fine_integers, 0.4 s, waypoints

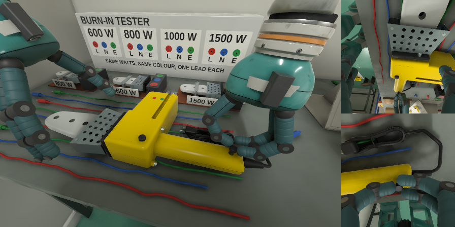R 347 -51 60, -17 8 -98, -16 -99 -6, 4, tips 0 -12 130, 12 6 130, -12 12 131. L 320 197 112, 1 -42 -91, 100 4 -1, 126, tips 0 75 145, 12 -74 147, -12 -74 147. Base. Head 14 40. Camera 191 20 248, 75 18 -64, 23 -97 0
34698,-5131,5959,-30501,2362,2685,365,0,-1171,13008,1152,641,12970,-1151,1168,13112,31966,19726,11151,19389,20208,-4449,12610,0,7521,14533,1152,-7396,14687,-1151,-7373,14680,0,0,0,2371,6970

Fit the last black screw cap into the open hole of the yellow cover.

34706,-5155,5708,-30502,2361,2660,0,0,-902,12839,1151,617,12904,-1151,626,12882,31972,19733,11141,19388,20210,-4451,12610,0,7425,14591,1152,-7409,14718,-1151,-7411,14666,4,1,2,2365,6969
